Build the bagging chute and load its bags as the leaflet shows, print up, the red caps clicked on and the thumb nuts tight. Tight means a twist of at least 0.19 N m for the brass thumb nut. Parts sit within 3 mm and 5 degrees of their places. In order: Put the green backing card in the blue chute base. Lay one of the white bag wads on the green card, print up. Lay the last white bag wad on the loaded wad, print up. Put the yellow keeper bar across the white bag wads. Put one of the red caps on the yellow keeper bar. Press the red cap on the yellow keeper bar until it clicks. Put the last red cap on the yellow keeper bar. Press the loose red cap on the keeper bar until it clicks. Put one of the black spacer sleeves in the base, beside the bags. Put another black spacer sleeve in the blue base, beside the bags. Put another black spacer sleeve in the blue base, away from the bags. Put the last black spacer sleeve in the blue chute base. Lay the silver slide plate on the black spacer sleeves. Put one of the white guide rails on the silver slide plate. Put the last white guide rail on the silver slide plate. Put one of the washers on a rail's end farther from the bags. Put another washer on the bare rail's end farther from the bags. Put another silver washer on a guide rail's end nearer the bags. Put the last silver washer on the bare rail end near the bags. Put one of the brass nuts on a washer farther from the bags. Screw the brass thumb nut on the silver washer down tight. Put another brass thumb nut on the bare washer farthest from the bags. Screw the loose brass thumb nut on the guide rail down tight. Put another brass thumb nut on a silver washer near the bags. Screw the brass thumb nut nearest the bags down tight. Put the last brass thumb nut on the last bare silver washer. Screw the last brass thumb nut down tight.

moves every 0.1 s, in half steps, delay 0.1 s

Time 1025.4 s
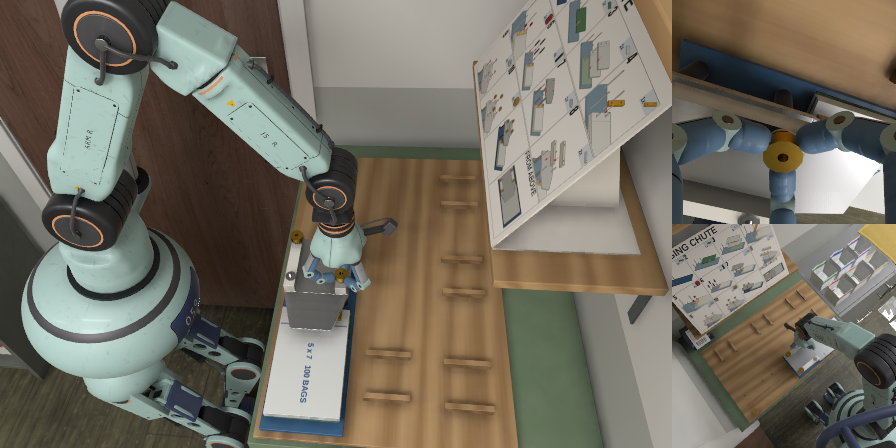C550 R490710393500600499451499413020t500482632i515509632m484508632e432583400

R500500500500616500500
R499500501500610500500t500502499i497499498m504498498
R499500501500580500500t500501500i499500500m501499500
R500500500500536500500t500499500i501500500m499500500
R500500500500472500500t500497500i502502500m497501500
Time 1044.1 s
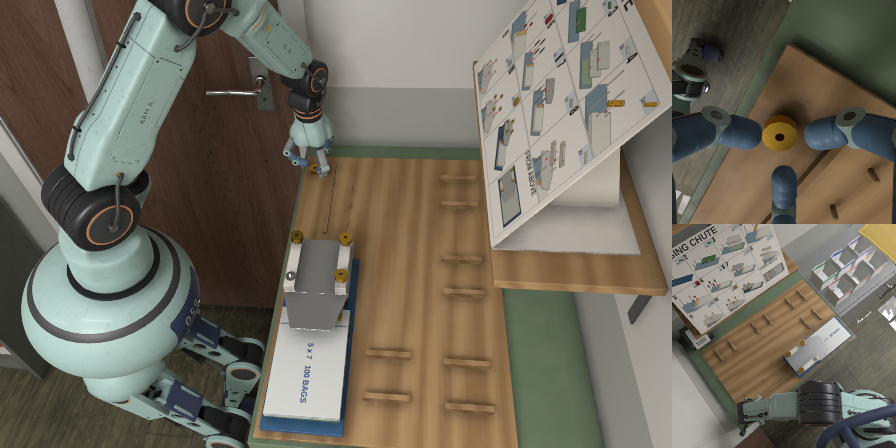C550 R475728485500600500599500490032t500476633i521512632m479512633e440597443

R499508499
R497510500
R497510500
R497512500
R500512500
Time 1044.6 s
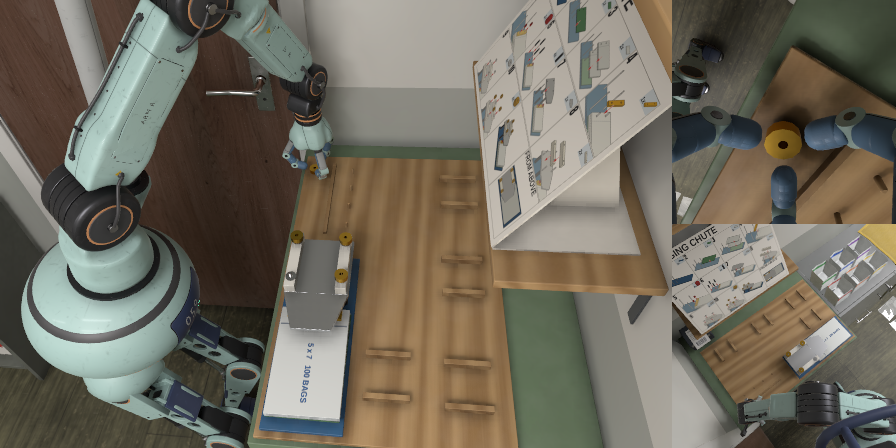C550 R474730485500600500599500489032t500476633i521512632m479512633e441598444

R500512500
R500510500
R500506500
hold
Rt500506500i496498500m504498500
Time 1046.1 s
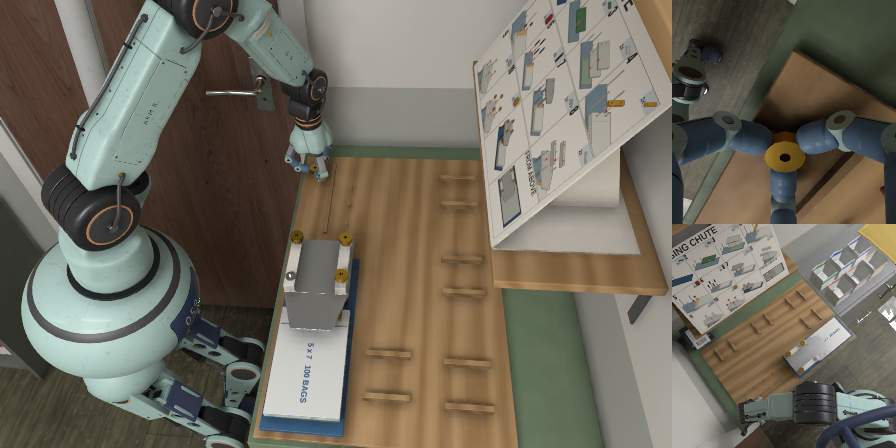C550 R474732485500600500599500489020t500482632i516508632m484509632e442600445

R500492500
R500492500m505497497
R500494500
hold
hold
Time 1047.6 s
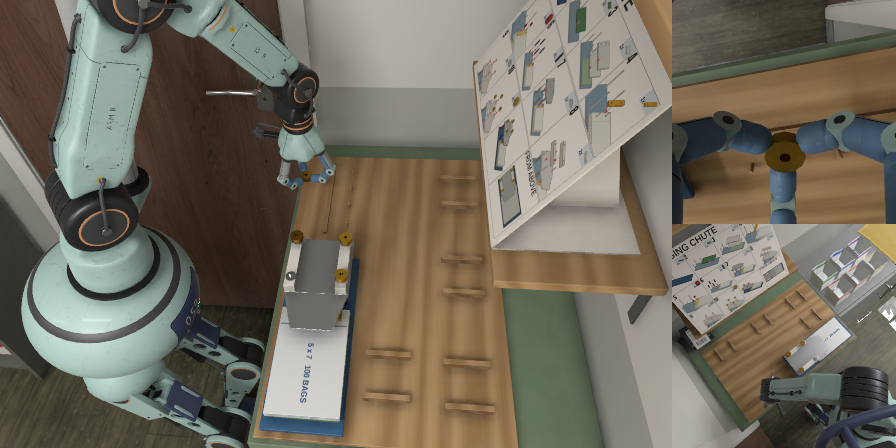C550 R471710453500600501560499580020t500482632i516508632m484508632e427581419

R494482405497412500500
R494482408499414501500
R494482408499414501500
R494482408499412499500
R492482407499412499500
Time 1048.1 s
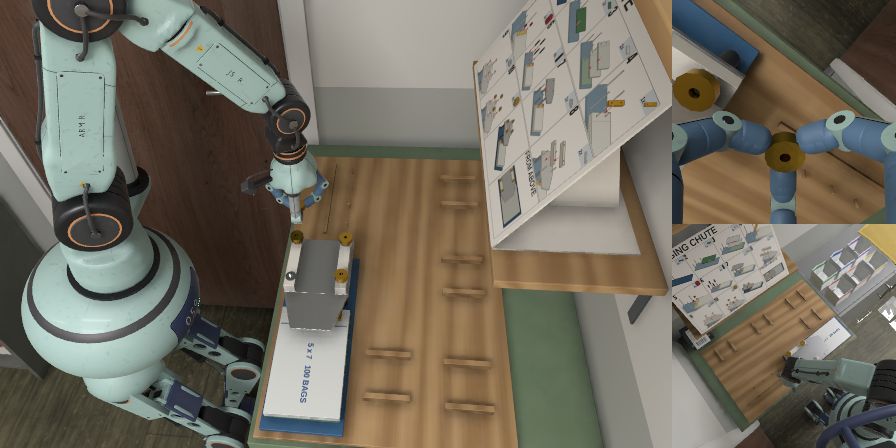C550 R469705427500600501482499598020t500482632i516508632m484508632e417576408

R492482407497412500500
R492482407499414501500
R494484408500414500500
R494492411499418499500
R494504419497426500500
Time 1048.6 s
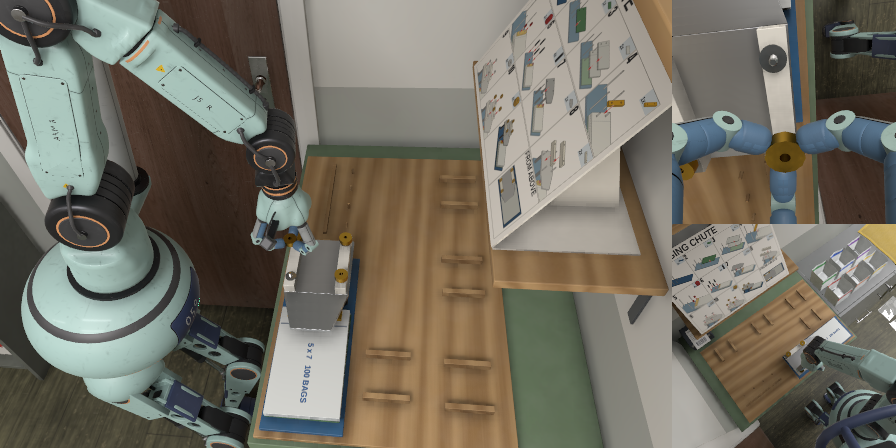C550 R467701402499600501416499555020t500482632i516508632m484508632e409574403

R498522449497452500500
R500534477497478500500
R501524493
R501508499
R500500500500500500500
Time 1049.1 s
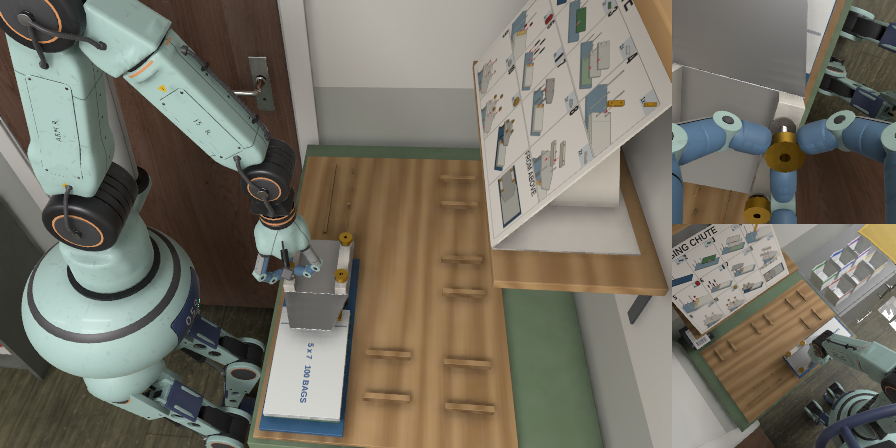C550 R466706395499600500406499534020t500482632i516508632m484508632e413575402

R500500500
hold
hold
R500504500
R500510500
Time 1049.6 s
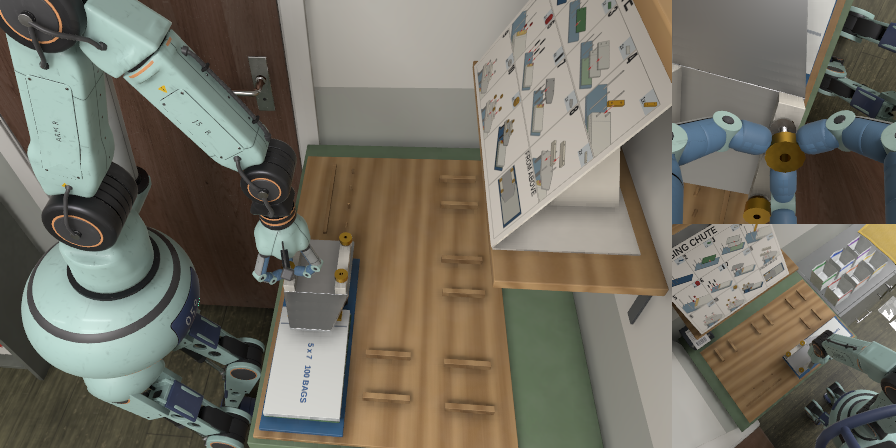C550 R466707395499600500406499534020t500482632i516508632m484508632e414575402

R500512500
R500512500
R500512500
R500508500501500501500
R500500500500500500500
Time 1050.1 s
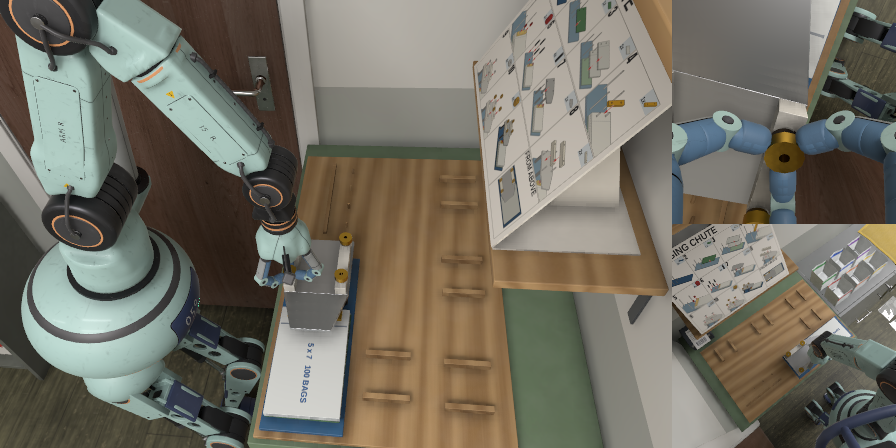C550 R466710395499600500406498534020t500482631i515508631m484508632e417576401

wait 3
Rt500503500i496497498
hold
hold
R500500500501532501500
R499500501501578501500
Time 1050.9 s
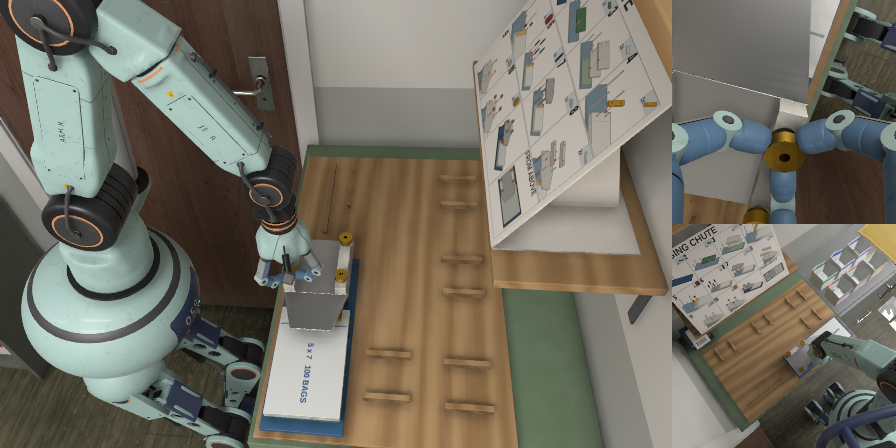C550 R466709395499600500407499537020t500482632i516508632m484508632e417576401

R497502500500606500500
R499502499500616500500t500502499m504497498
R500500500500618500500i496500498
R500500500500618500500
R500500500501616501500
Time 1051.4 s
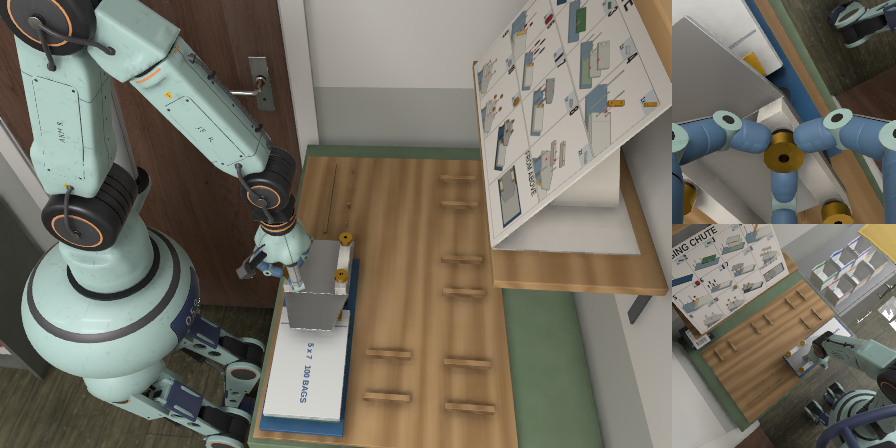C550 R466710395500600501482499598020t500482633i516507631m484509632e416576401

R500500500501618501500
R500502500499618501500m504496497
R500500500499616501500
R499500501501616501500
R499500501501616501500
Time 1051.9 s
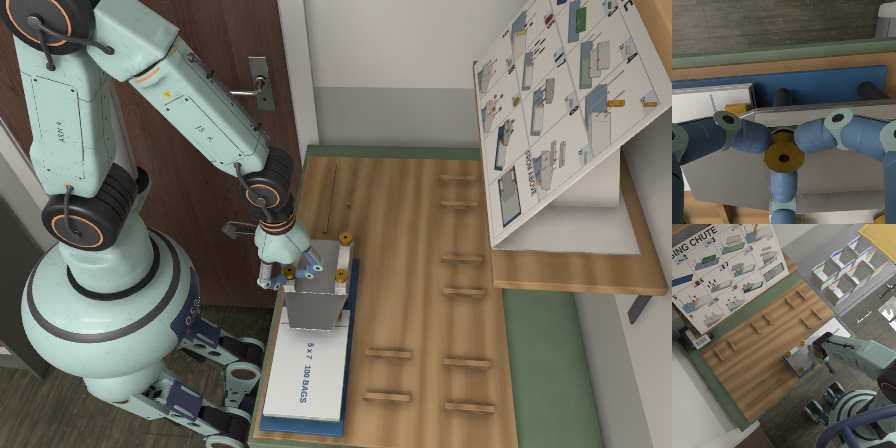C550 R466710396500600500580499560020t500482633i516507631m484509632e416576401

R500500500500616500500
R500502500500616500500
R499500501500618500500
R500500500499618501500i496500499m503495498
R500502500501616501500
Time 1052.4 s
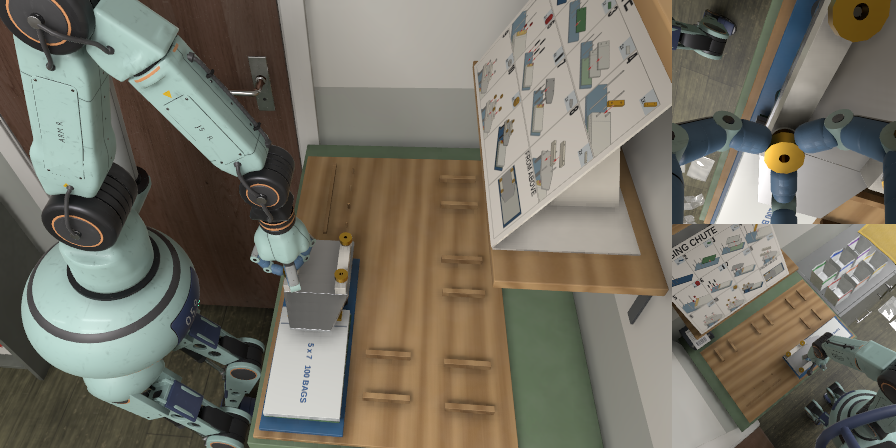C550 R466710396501600499590499456020t500482633i516507631m484509632e416576402

R499500501500616500500t500503498i495501499
R499500501500618500500
R500502500500616500500
R499502499500616500500i496499498
R499500499500616500500
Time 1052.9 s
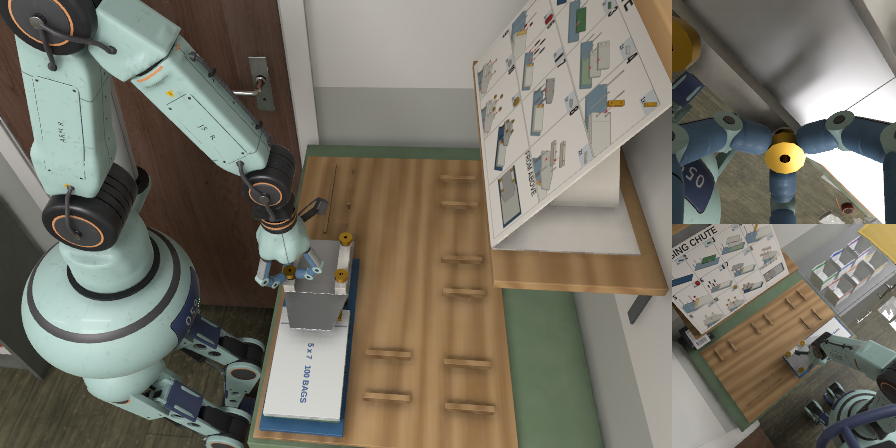C550 R466710396500600499502499400020t500483632i515508632m484508632e416576402

R499500499500618500500
R499502501499618501500
R499500501500616503500
R500500500500616500500
R500502500500594500500t500501500i498500500m502498499
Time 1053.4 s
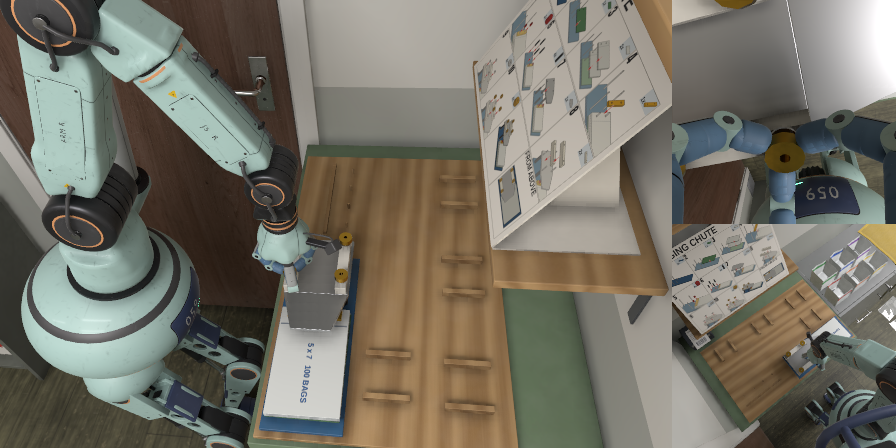C550 R466710395498600500412498453020t500482632i516508632m484508632e417576401

R499500501500558500500t500499500i501500500m500501500
R499500501500500500500t500497500i502501500m498501500
R499500501500436497500i502502500
R499498501500400497500m498501500
R500498500500390497500
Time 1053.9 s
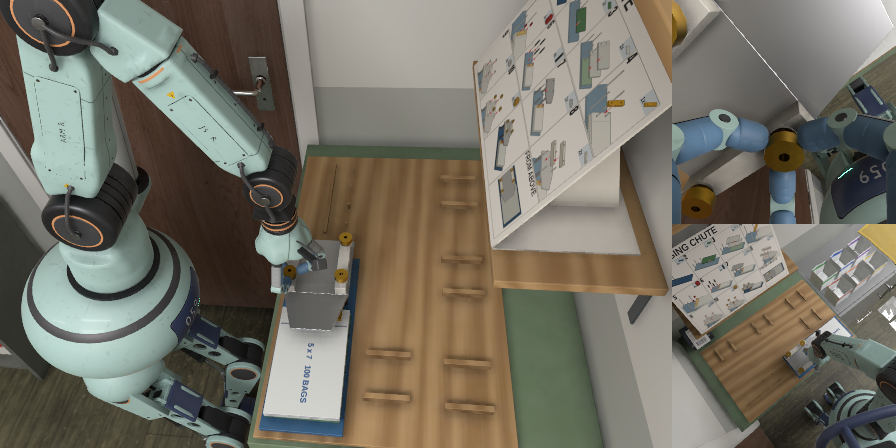C550 R466710396499600500410499456024t500479632i518509632m482509632e416576401

R501500499501388499500
R501500499500390500500
R500500500500390500500
R500500500500388500500t500499500m500501500
R500500500500390500500i500501500
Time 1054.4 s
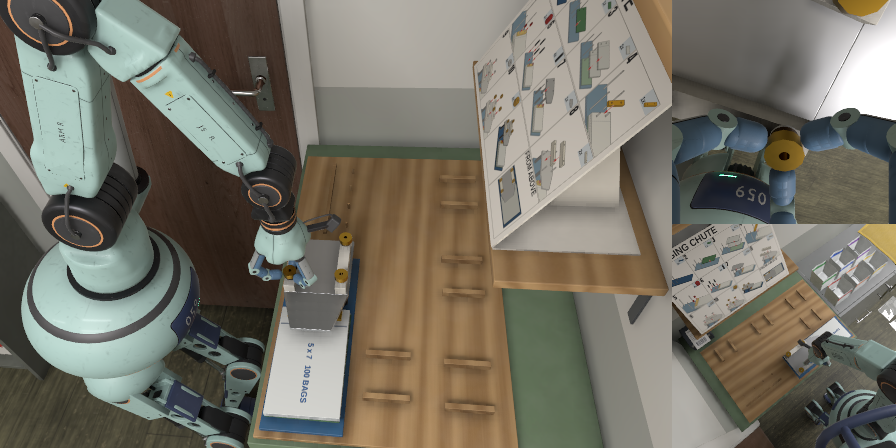C550 R466710396499600500494500400026t500479632i519510632m481510633e416576401

R500500500501390499500
R500500500501390499500
R500500500500390500500
R500500500500388500500
R500500500500388500500
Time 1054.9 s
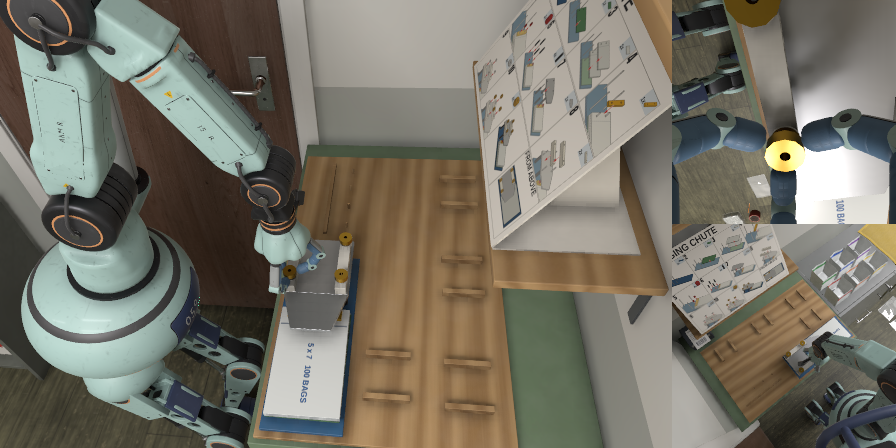C550 R466710396499600500583501445027t500479632i518510632m481510633e416576401

R500500500501390499500
R500500500501390499500
R500500500500388500500
R500500500500390500500
R500500500500390500500
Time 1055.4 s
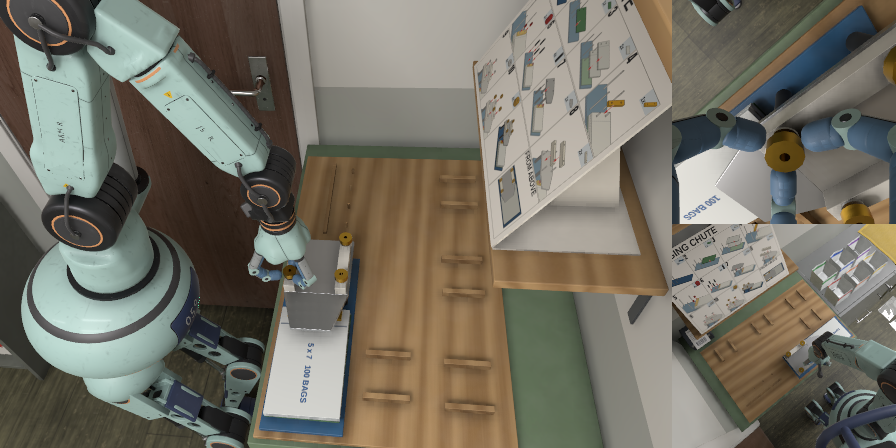C550 R466710396499600500589500545027t500479632i518510632m481510633e416576401

R500500500499390499500
R500500500500390497500
R500500500501388499500
R500500500500388500500
R500500500500390500500
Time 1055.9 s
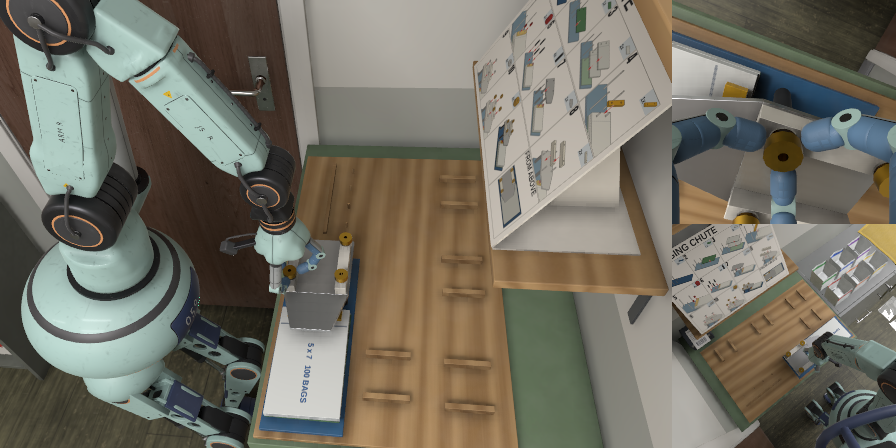C550 R466710396500600501506500600027t500479632i518510632m481510633e416576401

R500500500500388500500
R500500500500390500500
R500500500499388499500
R500500500500392497500t500501500i499500500m501500500
R500500500501424499500t500505500i496498500m505498500
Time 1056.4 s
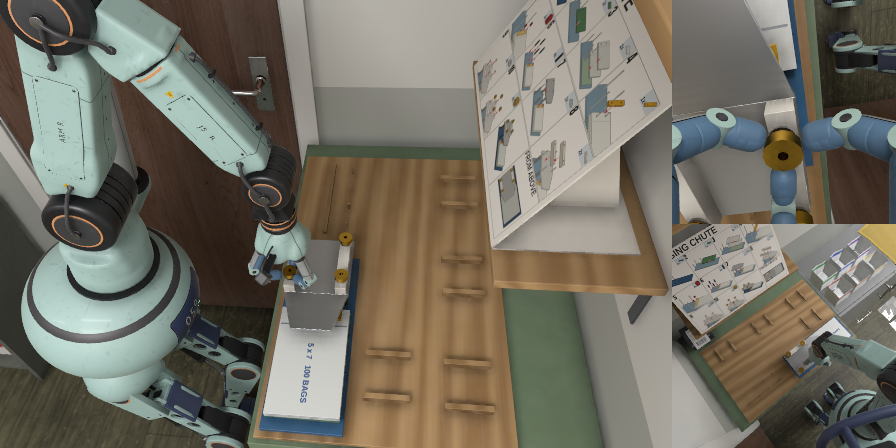C550 R466710396500600500417500555027t500479632i518511632m481510633e416576401

R500500500500474500500
R500500500500502500500t500499500i496498500m504497500
R500500500500506500500t500499500i500499500m501499499
Rt500502498i497498498m503498497
Rt500505498i496498497m505497496
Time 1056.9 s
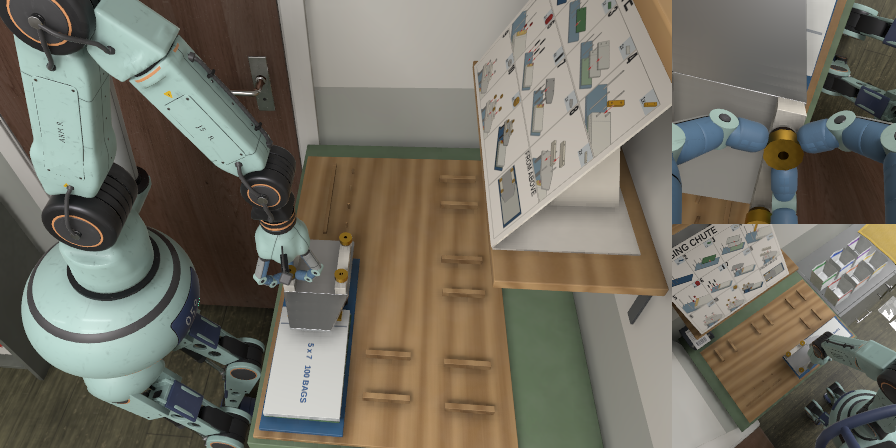C550 R466709396500600500407500538022t500480633i516509633m484509633e416576401

hold
R500500500500530500500
R499500499500578500500t500502499m504498498
R499500499499606501500i497499499m503498499
R500500500499614501500
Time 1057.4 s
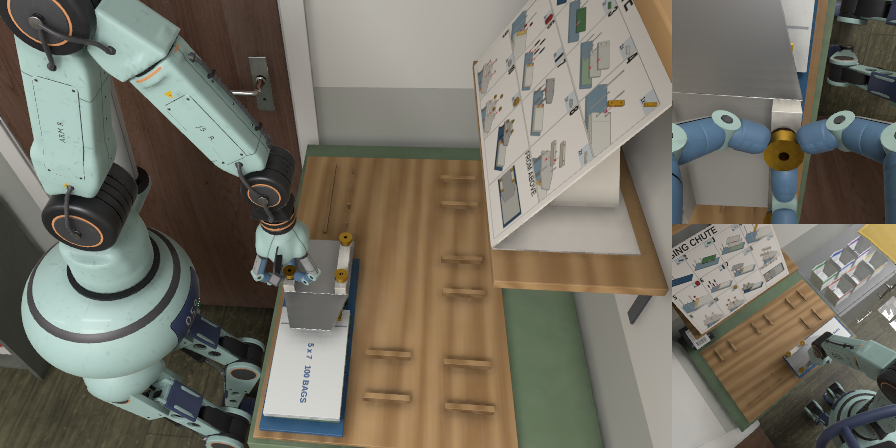C550 R466710396500600500428500569020t500481632i515509632m485509632e416576401

R500500500500616500500i497498498m504497498
R499500499500616500500t500503499i496498498
R499500499500616500500i496498497m504496497
R500500500500616500500
R500500500501616501500
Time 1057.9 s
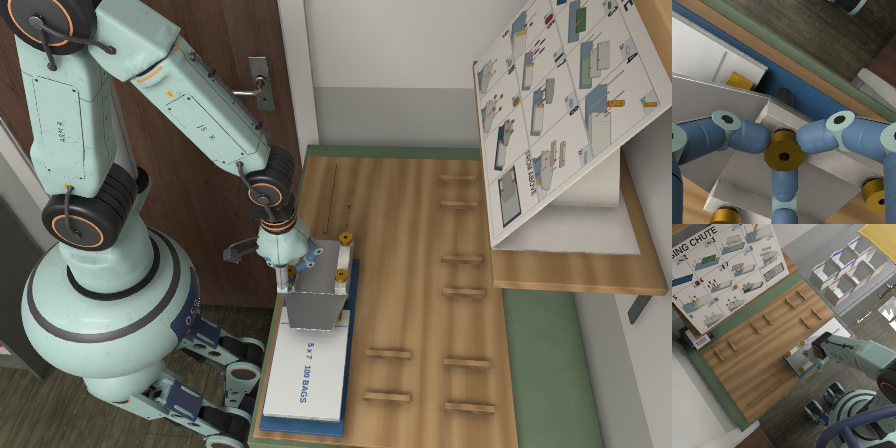C550 R466710395500600499528501596020t500482632i516509632m485509633e416576401

R500500500501616501500
R500500500500614500500
R499500501500616500500
R499500501500616500500
R500500500500616500500
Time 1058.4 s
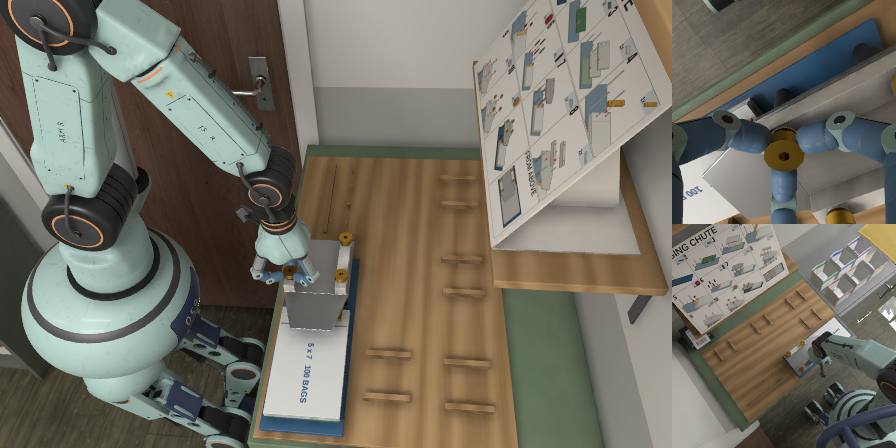C550 R466710396500600500598500519020t500482632i515509632m485509632e416576401

R500500500500616500500
R500500500500616500500
R500500500500616500500
R500500500500616500500
R500500500500616500500
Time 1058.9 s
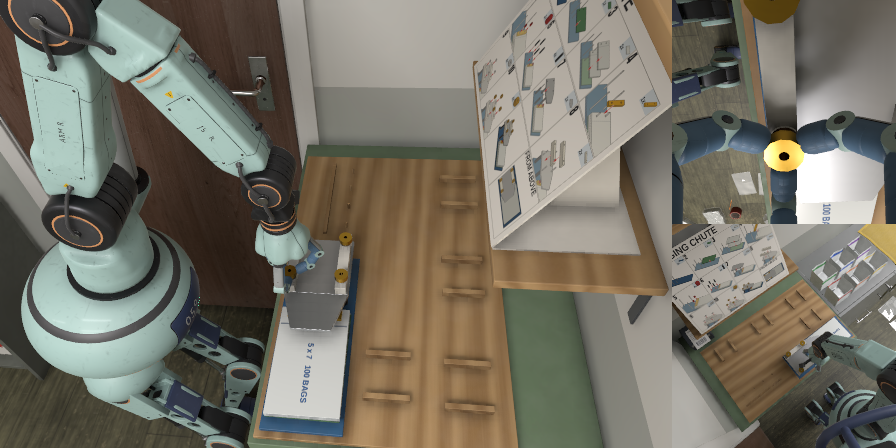C550 R466710395500600500562500421020t500482632i516509632m485509632e416576401

R500500500500614500500
R500500500500616500500
R500500500500616500500
R500500500499618501500
R500500500499616501500
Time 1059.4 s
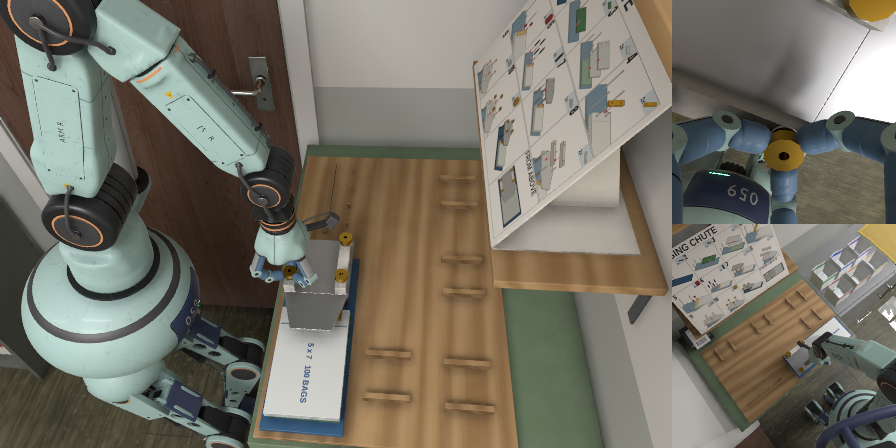C550 R466710395500600500459500409020t500482632i516509632m485509632e416576401

R500500500500616500500
R500500500500614500500t500503498i496498498m504498498
R500500500500592500500t500501499i498499499m502499499
R500500500500558500500t500499500i501500500m499500500
R500500500500498500500t500498500i502501500m498501500
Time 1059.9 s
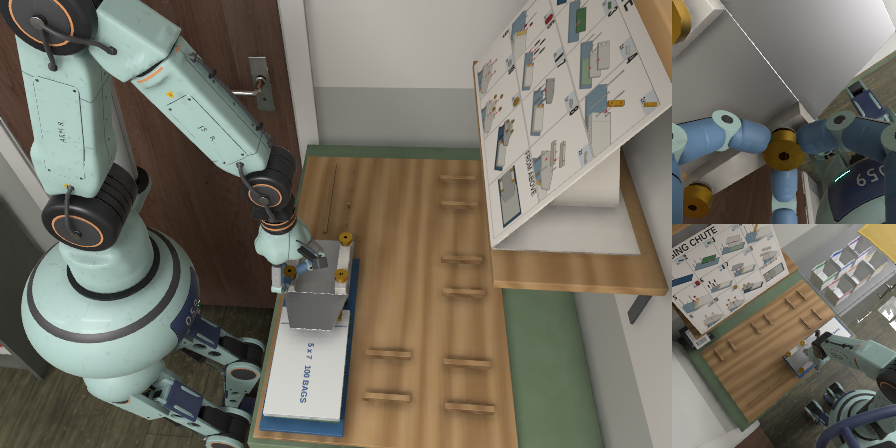C550 R466710396500600500402500482021t500481632i516509632m485509633e416576401

R500500500500436500500t500498500m498501500
R500500500500400500500i501501500
R500500500500390500500
R500500500500388500500
R500500500500388500500m499500500
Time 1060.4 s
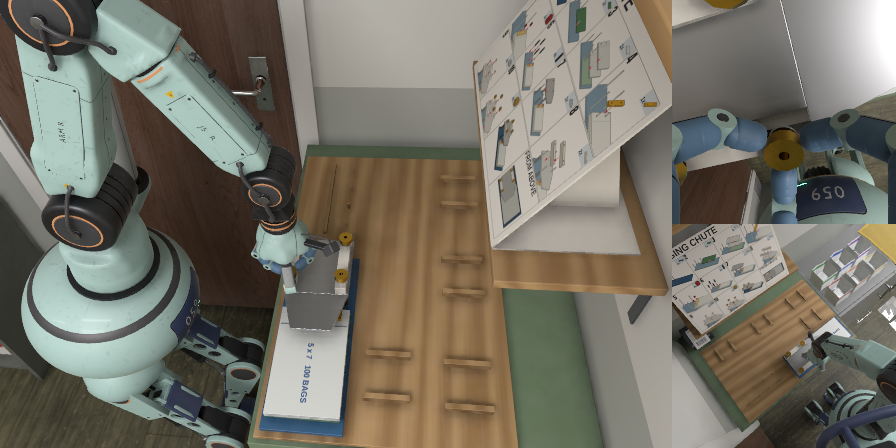C550 R466710396499600500436499423025t500479632i518510632m483510633e417576401

R500500500501390499500
R500500500501388499500i501501500m499501500
R500500500500390500500
R500500500500390500500
R500500500500388500500
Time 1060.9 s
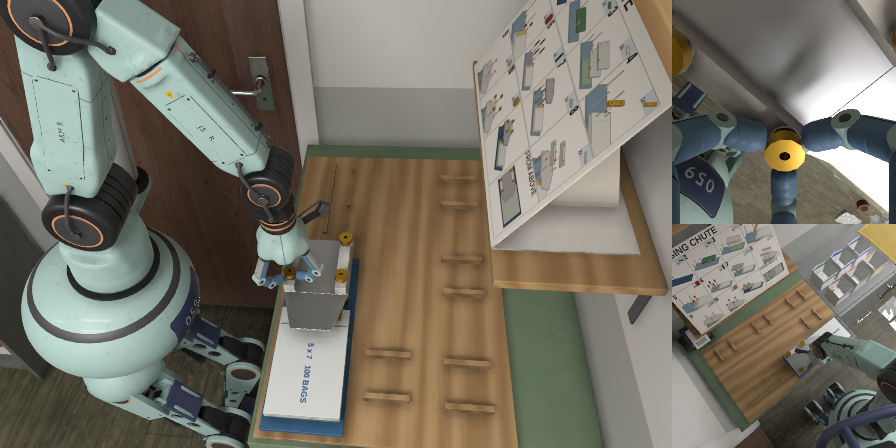C550 R466710396500600500535500406027t500479632i519511632m482511633e416576401

R500500500500388500500
R500500500500390500500
R500500500500390500500
R500500500500388500500
R500500500500390500500
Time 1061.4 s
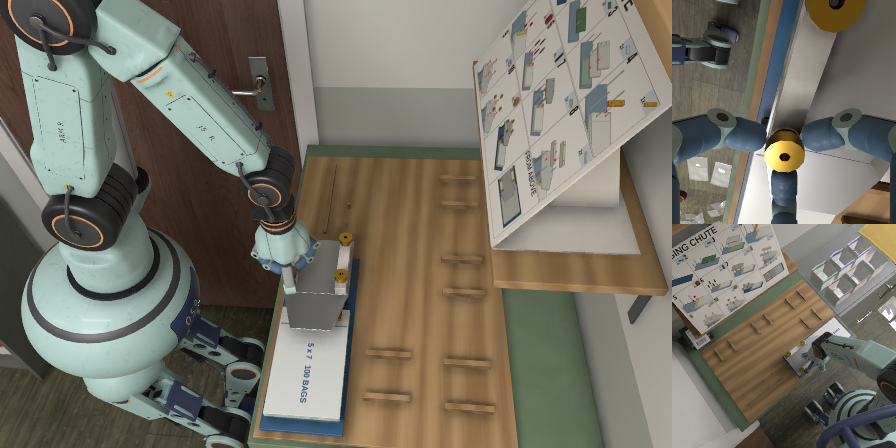C550 R466710396500600500599500484027t500479632i519511632m481511633e416576401

R500500500500390500500
R500500500500390500500
R500500500500388500500
R500500500500390500500
R501500499500390500500
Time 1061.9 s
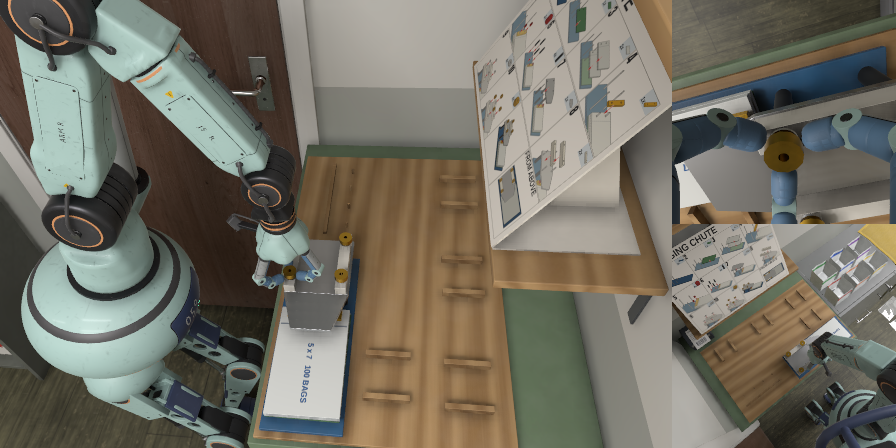C550 R466710396500600500563500578027t500479632i519511632m481511633e416576401

R501500499500390500500
R500502500500388500500
R499500501500388500500
R500500500500388500500
R500500500500392500500
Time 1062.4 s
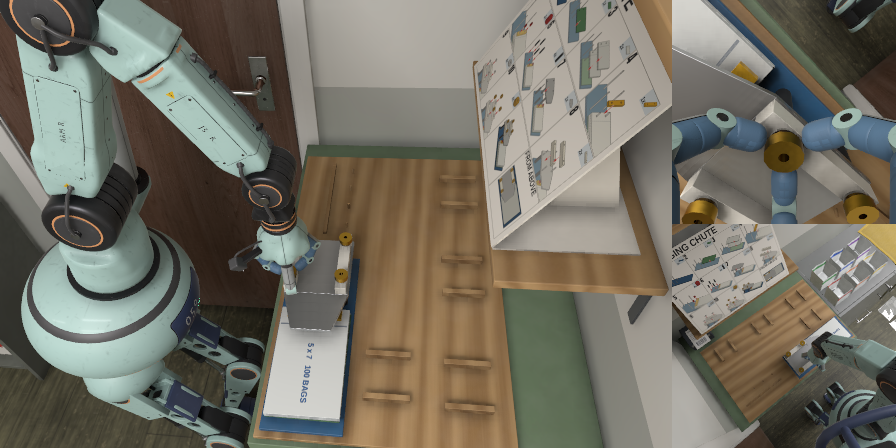C550 R466710396499600500464500593027t500479632i519511632m481511633e417576401

R500500500501392499500
R500500500501390499500t500501500i499500500m501499500
R499500499500424500500t500505500i496498500m504497500
R500500500500474500500
R500500500500502500500t500504500i496498500m505497500
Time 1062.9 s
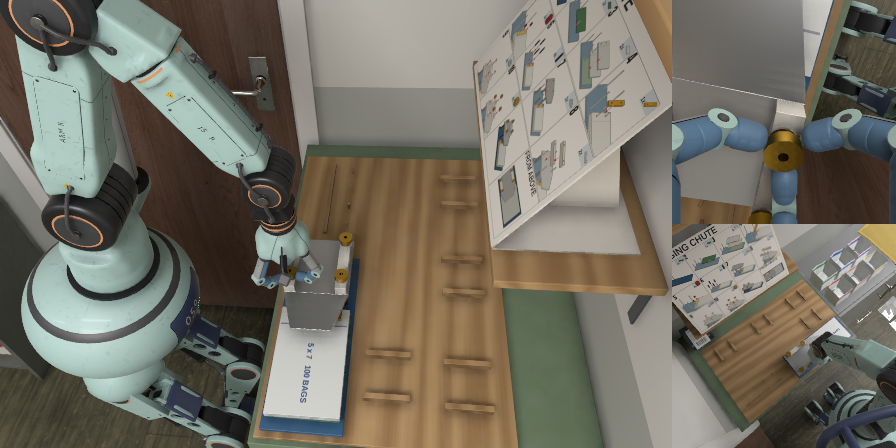C550 R466710395499600500406499535023t500481633i517510632m483510633e417576401

R500500500500506500500t500499500i500499500m501499499
Rt500501498i497498498m504498497
Rt500503497i496498497m505497496
hold
R500500500500530500500
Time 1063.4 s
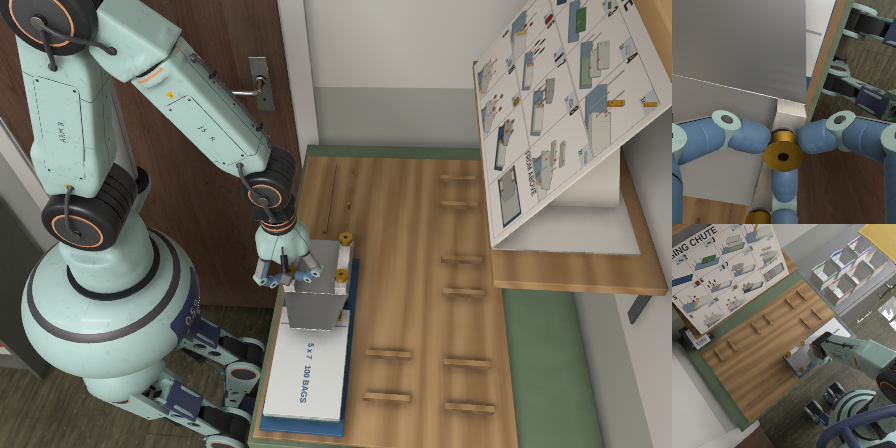C550 R466710396499600500407499537020t500482632i515509632m484509633e417576401

R500500500500578500500t500503499
R500498500500606500500m504496497
R500498500499614501500
R500500500499616501500
R500500500500616500500
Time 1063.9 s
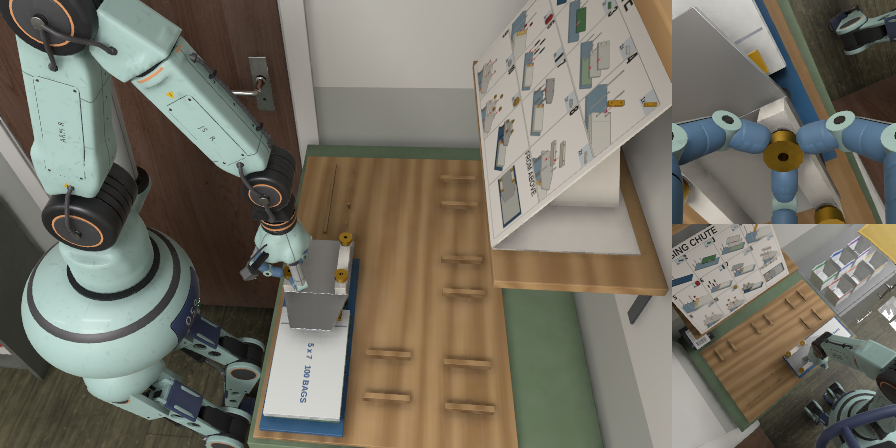C550 R466710396499600500474500597020t500482632i515509632m485509632e417576401

R499500499500616500500
R499500499500616500500
R500500500500616500500
R500500500500616500500
R499500499500616500500
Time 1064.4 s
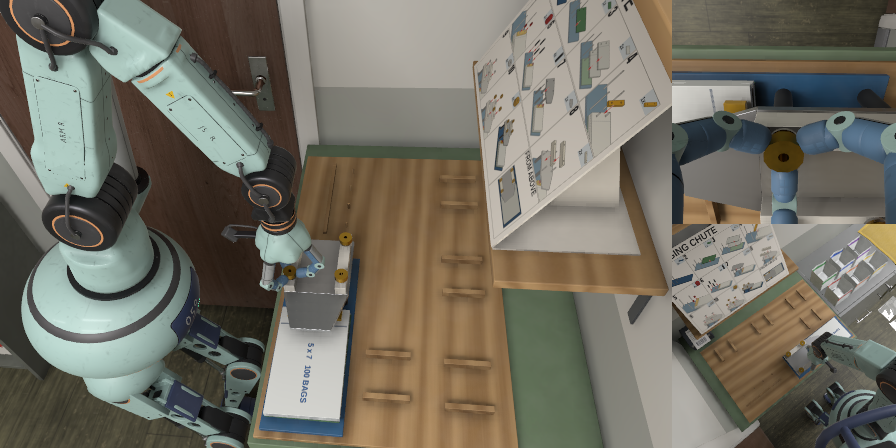C550 R466710396500600500574500567020t500482632i515509632m484509632e417576401

R499500499500616500500
R500500500500618500500
R500500500500618500500
R500500500500616500500
R500500500500616500500
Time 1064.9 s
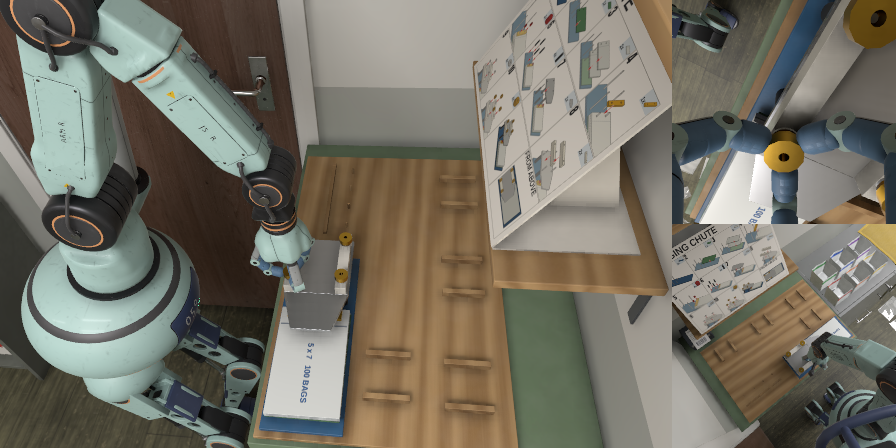C550 R466710395500600499594500465020t500482632i516509632m485510632e417576401

R500500500500616500500m503495498
R500500500500616500500
R500500500500616500500
R500500500500616500500
R500500500500616500500
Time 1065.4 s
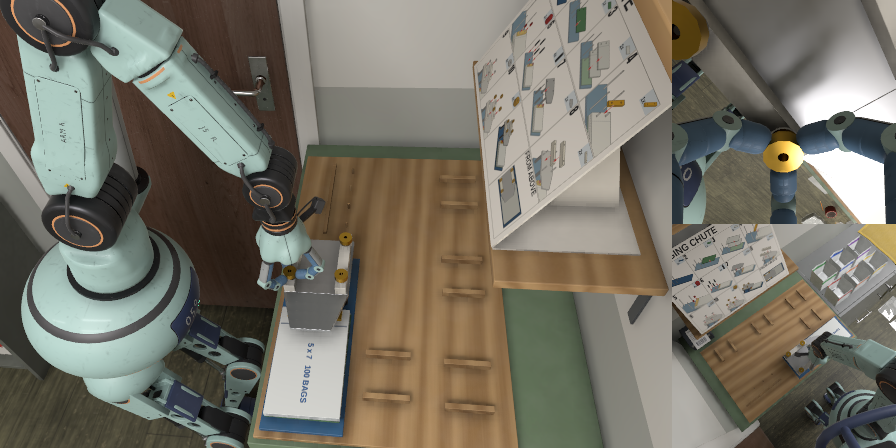C550 R466710395499600500512500401020t500482632i515509632m484509633e417576401

R500500500499616499500
R500500500499614499500
R500500500500616500500
R500500500500616500500
R500500500500614500500
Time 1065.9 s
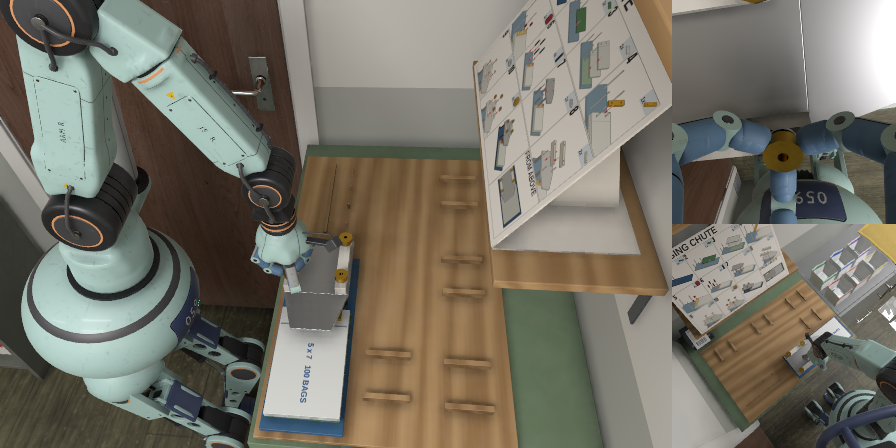C550 R466710395500600500417499444020t500482632i515509632m484509633e417576401

R500500500500592500500t500501499i499499499m502498499
R500500500500558500500t500499500i501500500m499500500
R500500500500500500500t500498500i502501500m498501500
R500500500500436500500t500498500i502502500m498501500
R500500500500400500500
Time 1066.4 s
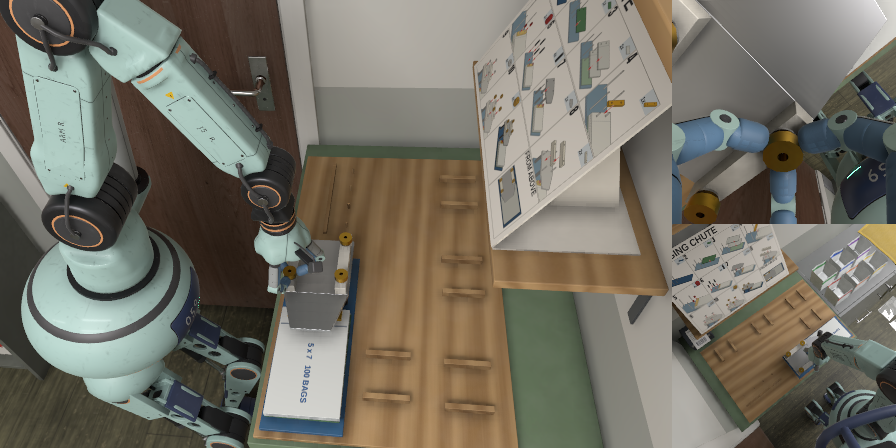C550 R466710395500600500407500464024t500480633i517510632m482509633e417576401

R500500500500390500500t500499500
R500500500500388500500
R500500500500390500500
R500500500500390500500
R500500500500390500500
